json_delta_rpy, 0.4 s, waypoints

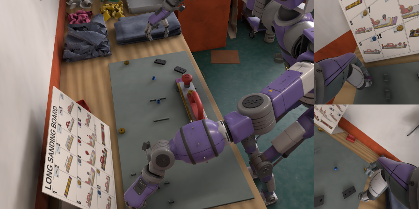R 501 -380 160, 0 0 -100, 100 0 0, 59, tips 15 10 124, 24 84 125, 6 84 125, -10 40 66. L 726 389 25, 0 0 -100, -87 -49 0, 2, tips 15 -33 124, 17 -58 126, 6 -44 68, -10 -41 60. Base. Camera 695 855 915, -9 -71 -70, -98 19 -7

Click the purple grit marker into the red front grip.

{"right": {"thumb": {"thumb_x": 0.2, "thumb_y": 0.1, "thumb_z": 0.0}, "index": {"index_x": 0.7, "index_y": -0.6, "index_z": 0.0}, "middle": {"middle_x": 0.0, "middle_y": 0.2, "middle_z": 0.0}, "ring": {"ring_x": 0.0, "ring_y": 0.0, "ring_z": 0.1}}, "left": {"position": {"x": 0.0, "y": 0.0, "z": 1.0}, "grip": 0.00, "thumb": {"thumb_x": 1.7, "thumb_y": -17.0, "thumb_z": -5.9}, "index": {"index_x": 1.8, "index_y": 16.3, "index_z": -6.6}, "middle": {"middle_x": 0.0, "middle_y": 0.0, "middle_z": -3.8}, "ring": {"ring_x": 0.0, "ring_y": -1.4, "ring_z": -3.2}}, "base": {"forward": 0.1, "left": 0.0, "turn_left": 0.0}}
